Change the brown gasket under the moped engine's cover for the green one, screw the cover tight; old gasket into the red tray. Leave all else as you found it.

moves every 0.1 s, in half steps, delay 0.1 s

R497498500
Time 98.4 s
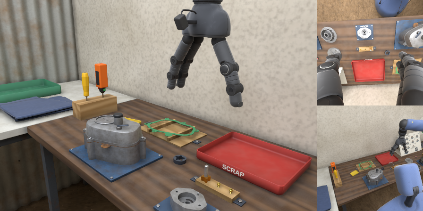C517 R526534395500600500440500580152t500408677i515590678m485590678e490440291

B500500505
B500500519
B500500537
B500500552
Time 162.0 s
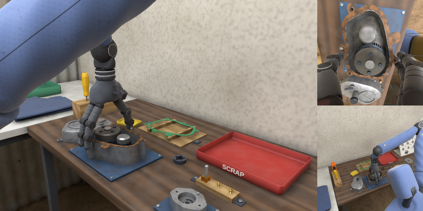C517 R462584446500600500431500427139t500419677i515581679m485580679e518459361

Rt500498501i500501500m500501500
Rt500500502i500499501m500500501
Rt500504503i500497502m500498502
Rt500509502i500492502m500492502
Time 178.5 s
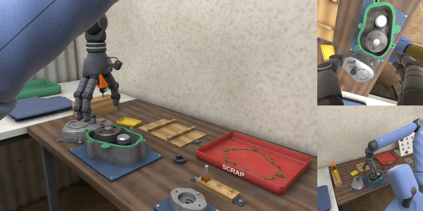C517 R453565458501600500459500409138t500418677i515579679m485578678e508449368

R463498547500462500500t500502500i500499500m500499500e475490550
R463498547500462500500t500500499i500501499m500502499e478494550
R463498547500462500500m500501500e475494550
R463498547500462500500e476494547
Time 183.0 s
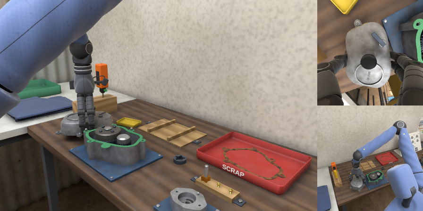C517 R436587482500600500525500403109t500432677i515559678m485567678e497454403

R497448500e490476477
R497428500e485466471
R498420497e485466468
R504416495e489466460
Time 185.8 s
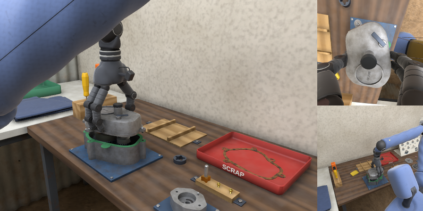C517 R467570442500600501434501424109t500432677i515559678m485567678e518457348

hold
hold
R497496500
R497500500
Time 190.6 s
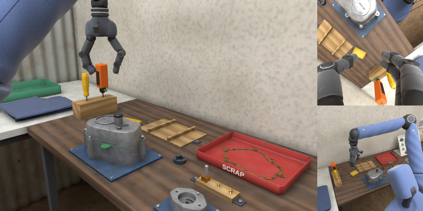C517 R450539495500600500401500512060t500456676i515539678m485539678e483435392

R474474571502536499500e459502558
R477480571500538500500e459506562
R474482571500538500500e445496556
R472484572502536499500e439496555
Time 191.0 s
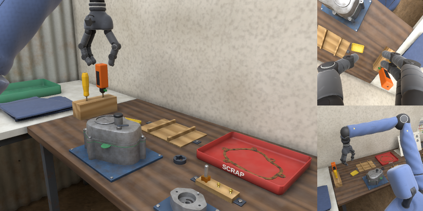C517 R446534510500600500408500538063t500456676i515542678m485542678e472435404

R469486580502534499500e440510567
R467490591503532500500e440522579
R465498601502530499500
R463502599502528499500e421530587
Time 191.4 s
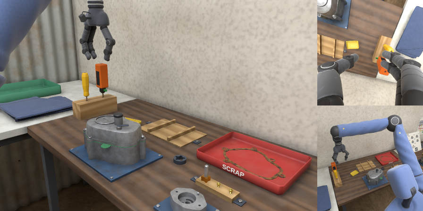C517 R440532528500600500420500560063t500456676i515542678m485542678e458438420

R466504587502524499500e423522570
R475502565502518499500e441522554
R486500534503510500500e472516532
Re495510514
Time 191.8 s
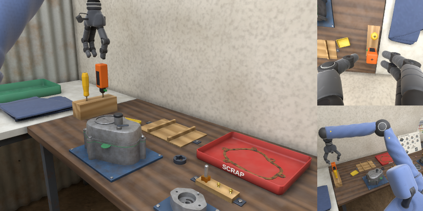C517 R434533545500600499430500572063t500456676i515542678m485542678e444441431

hold
hold
hold
hold
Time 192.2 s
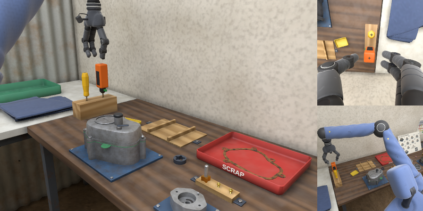C517 R434533545500600500431499572063t500456676i515542678m485542678e445441431

R509524511
R519552518499500498500t500504500i500496500m500497500
R518578516t500505500
R506584508t500503500i500497500
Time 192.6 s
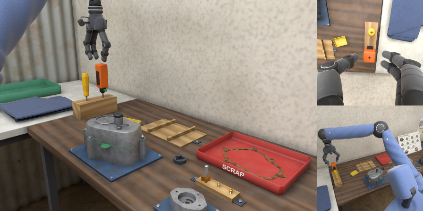C517 R437540548500600500431500572061t500458676i515541678m485541678e448447435

R500578500t500506499i500495499m500495499
R499562498t500501500i500499500m500499500
R496536498t500499500
Ri500502501
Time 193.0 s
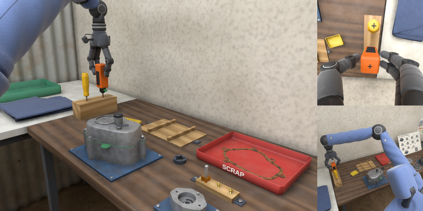C517 R438556549500600500431500572053t500462676i515537678m485538677e455453438

hold
Rt500504500i500496500m500496500
Rt500511500i500488499m500489500
Rt500511500i500487499m500489500
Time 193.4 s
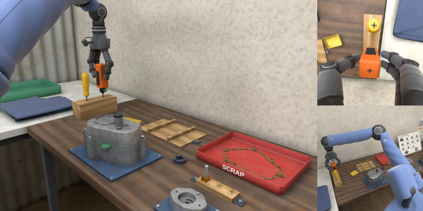C517 R438556548500600500431500572052t500462676i515536678m485536678e455453438

Rt500511500i500489500m500489500
Rt500504499i500498499m500498499
Rt500512496i500492497m500493497
Rt500519492i500486495m500487495
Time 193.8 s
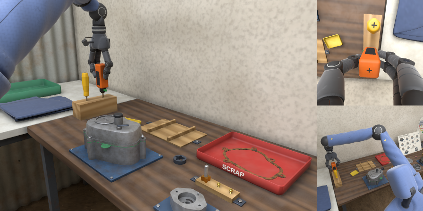C517 R438556548500600500431500572038t500469677i515530678m485530678e455453438

Rt500519493m500486496
R497492500t500520493i500482495m500483496
R497464500e480486498
R497430500e465472491
R496400498i500483495e450462488
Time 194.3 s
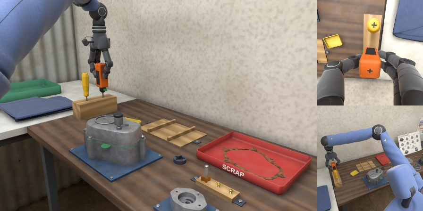C517 R438552549500600500431500572036t500471676i515529678m485529678e453450436

R496386495e442462487
R496390482500498500500e447458481
R497404464500492500500
R503434432499482498500
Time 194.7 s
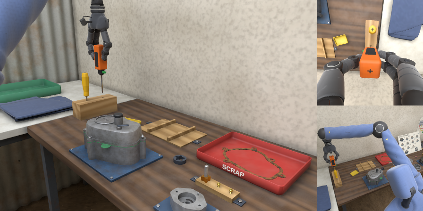C517 R437530546500600500430500571036t500471676i515529678m485529678e444439429

R505464402499472498500
R506484387500468500500
R506488384498468501500e562460404
R503490384498468501500e552464407
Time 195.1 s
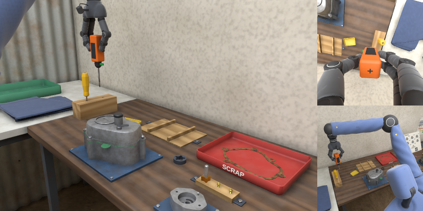C517 R439524526500600501417500556036t500471676i515529678m485529678e456429409

R502490385497468500500e548470405
R502490385497468500500e546474406
R502490385497468500500e542478404
R503490384498468501500e539480404
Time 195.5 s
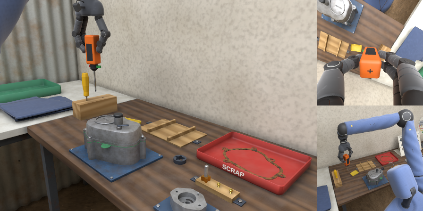C517 R440522502501600501406500535036t500471676i515529678m485529678e466423388

R503490384498468501500e537484401
R502490385498468501500e548498409
R502490385497468500500e558512415
R504490385497468500500e550512411
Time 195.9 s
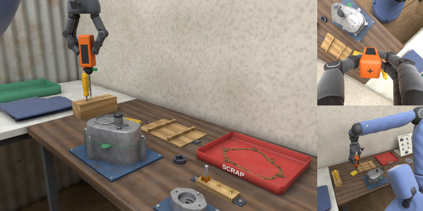C517 R440521477500600501401500512036t500471676i515529678m485529678e476422366

R504492385497468500500e536506403
R501496388497468500500e528504402
R500506393497468502500e547522418
R500530429494478512500e581556460
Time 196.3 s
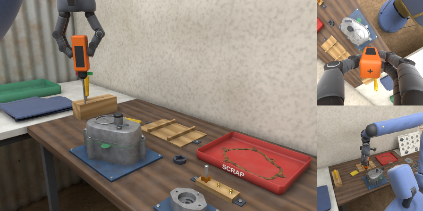C517 R442520453501600501401501489036t500471676i515529678m485529678e485424346

R505554464492490522500
R506574485489498529500
R504590495491500535500e603596509
R500600497493500536500e604604510
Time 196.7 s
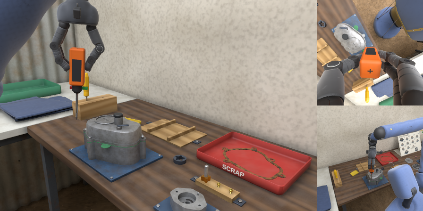C517 R442533445485599497403484482036t500471676i515529678m485529678e505441346

R502588499493500531500e586596509
R500564500496500524500e559572505
R497532500e532542498
Re512516496
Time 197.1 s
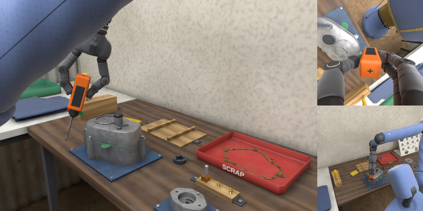C517 R443550445465593492408464483036t500471676i515529678m485529678e517455348

hold
hold
R502510503502502503500
R505524504504504505500
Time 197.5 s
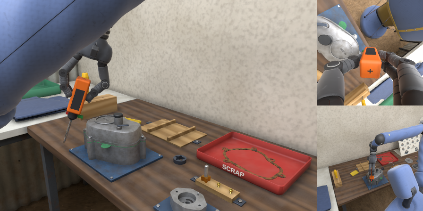C517 R442551445465593493408464483036t500471676i515529678m485529678e518457347

R510524503
R512512503
R515504503
R514502502
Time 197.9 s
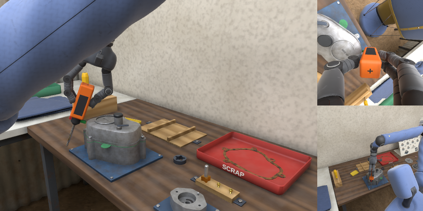C517 R445555446463593495409463484036t500471676i515529678m485529678e521460346

R508500501
R500494500
R482472496500504497500e489484493
R468446495499508493500e479468489
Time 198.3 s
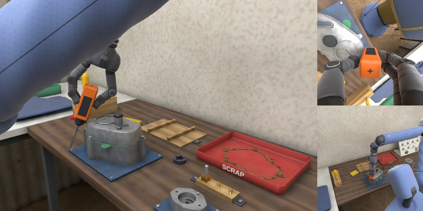C517 R447555446463593495409463484036t500470676i515529678m485529678e520459346

R472414494499514488500e465452481
R486394495499520486500e455442474
R498384494499524483500e448436469
R501394489498526481500e444438470
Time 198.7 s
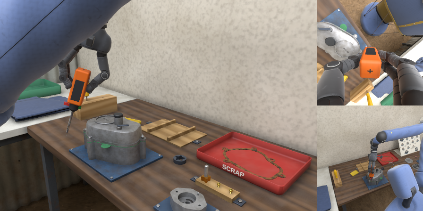C517 R443538445471596499405471495036t500471676i515529678m485529678e511447341

R505428481497530480500e452450471
R509464473497532477500e460462475
R517486466496532475500e469470476
R519496462497530477500e473474475
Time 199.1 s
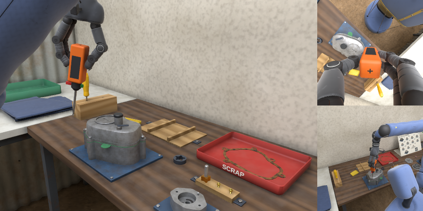C517 R446525441486599502402486517036t500471676i515529678m485529678e502439335

R517508464498528478500e480482478
R514522466498524481500e487490487
R510540480496514488500e504504502
R501550494e518514514
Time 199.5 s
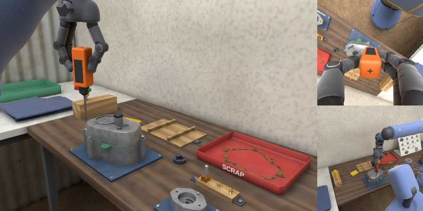C517 R450529433500600502406499535036t500471676i515529678m485529678e500437333

R497536500499500498500e517514509
R496510501e510508500
Rm500483494e505504494
hold
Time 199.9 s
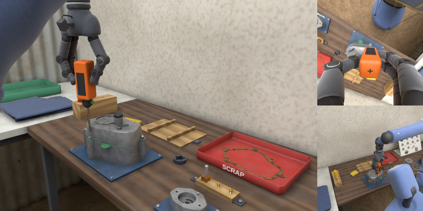C517 R450536433501600501407500536036t500471676i515529678m485529678e501438335

R497496500
R498502497
R498506494
R498508494
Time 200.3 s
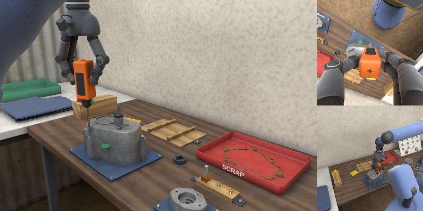C517 R450536433501600501407500536036t500471676i515529678m485529678e502438334

R498508497500502500500
R497508500
R496510501
hold
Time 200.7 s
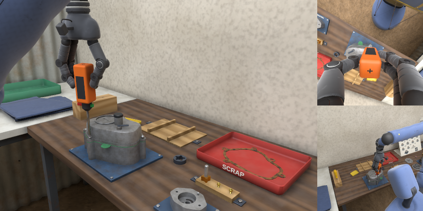C517 R450538432501600501407500536036t500471676i515529678m485529677e503439335

hold
hold
hold
hold
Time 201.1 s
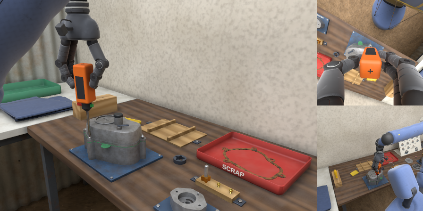C517 R450538433501600501407500536036t500471676i515529678m485529677e503439335

hold
R499508498
R499508498500502500500
hold
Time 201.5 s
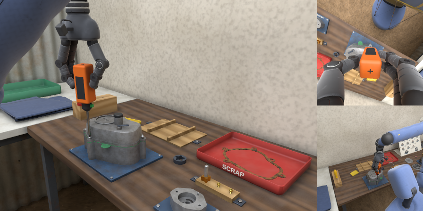C517 R450538433501600501407500536036t500471676i515529678m485529677e503439335

R497508500
hold
hold
R497508500
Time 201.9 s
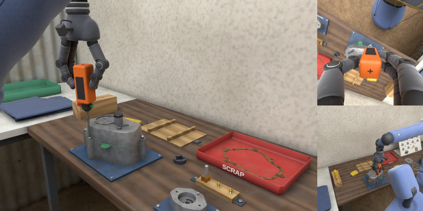C517 R450539433501600501407500537036t500471676i515529678m485529677e503439335

hold
hold
R499508498
hold
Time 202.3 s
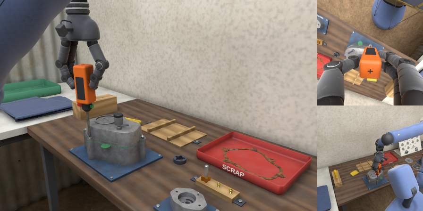C517 R450539433501600501407500537036t500471676i515529678m485529677e503439335

R497508500
R497508500500502500500
hold
R499508498
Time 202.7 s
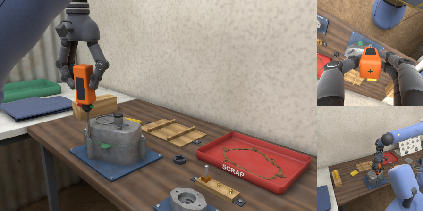C517 R450539433501600501407500538036t500471676i515529678m485529677e503440335

hold
R497508500
R497508500
hold
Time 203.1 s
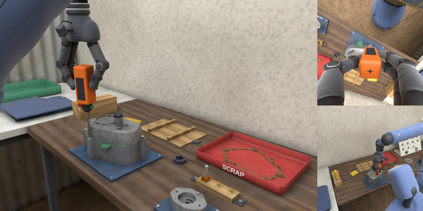C517 R450539433501600501407500538036t500471676i515529678m485529677e503440336

R499508498
hold
R497508500500502500500
hold
